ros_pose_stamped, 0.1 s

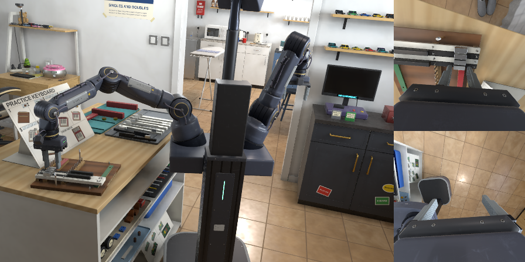R 285 -425 1109, 0 0 -100, 0 -100 0, 110. L -237 687 914, 2 -1 -100, 15 99 -1, 35. Base. Camera -1444 238 1544, 93 -8 -35, -6 -100 8
right_pose: {position: {x: 0.2850, y: -0.4251, z: 1.1088}, orientation: {x: 1.000, y: 0.000, z: 0.000, w: 0.000}}
right_gripper: {position: 0.1100}
left_pose: {position: {x: -0.2366, y: 0.6868, z: 0.9137}, orientation: {x: 0.077, y: 0.997, z: -0.004, w: 0.012}}
left_gripper: {position: 0.0353}
base: {forward: 0.0000, left: 0.0000, turn_left: 0.000}

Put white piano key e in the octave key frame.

right_pose: {position: {x: 0.2847, y: -0.4253, z: 1.1088}, orientation: {x: 1.000, y: 0.000, z: -0.001, w: 0.000}}
left_pose: {position: {x: -0.2192, y: 0.6807, z: 0.9405}, orientation: {x: 0.080, y: 0.997, z: -0.004, w: 0.012}}
base: {forward: -0.0002, left: 0.0000, turn_left: 0.000}
